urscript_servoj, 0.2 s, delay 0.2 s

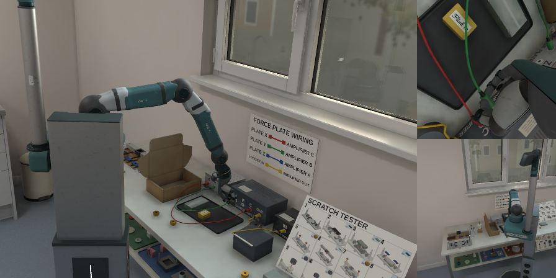R joints 75 73 81 8 -112, 173 -584 73, -42 -59 -69, 69 28 -67, 2, tips 18 35 106, 19 58 108, 7 45 63. Torso joints 872. Base. Camera -1466 -275 1012, 93 -10 -36, -9 -99 6
servoj([1.3171, 1.2708, 1.4219, 0.1332, -1.9596])
rq_move(250)
set_thumb([0.018, 0.035, 0.106])
set_index([0.019, 0.058, 0.108])
set_middle([0.007, 0.045, 0.063])
set_torso([0.872])
set_base([0.000, 0.000, 0.0000])

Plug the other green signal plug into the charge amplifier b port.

servoj([1.3029, 1.4028, 1.2337, 0.2113, -2.0786])
rq_move(255)
set_thumb([0.019, 0.042, 0.103])
set_index([0.021, 0.049, 0.102])
set_base([0.000, 0.000, -0.0001])
